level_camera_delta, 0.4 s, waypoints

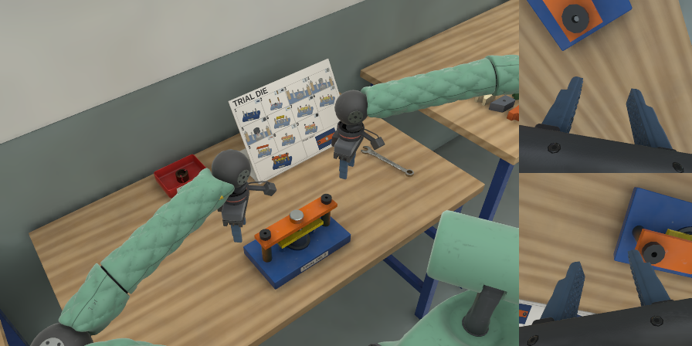R 187 929 1006, -1 100 0, -47 0 -88, 48. L -112 930 799, 0 100 0, -14 0 -99, 48. Base. Camera 1147, -4 68 73, 100 7 0

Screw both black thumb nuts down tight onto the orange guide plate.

R540500528501439499500 L460500472500440500500 B500500500
